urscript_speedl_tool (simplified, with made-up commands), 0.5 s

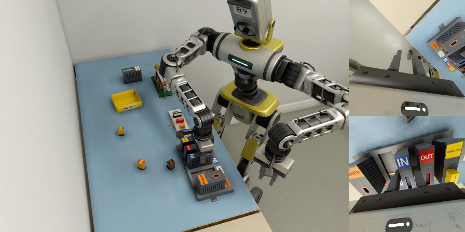R 105 962 799, 0 100 0, -29 0 96, 34. L 313 860 618, 0 100 0, -76 0 65, 29. Base. Camera 1883, 0 68 73, 100 0 0

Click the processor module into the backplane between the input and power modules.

right: speedl(in_tool([0.020, 0.084, -0.138, 0.00, 0.00, 0.38]), a=5)
right: rq_move(177)
left: speedl(in_tool([0.000, 0.000, 0.000, 0.00, 0.00, 0.00]), a=5)
left: rq_move(188)
set_base([0.000, 0.000, 0.000])
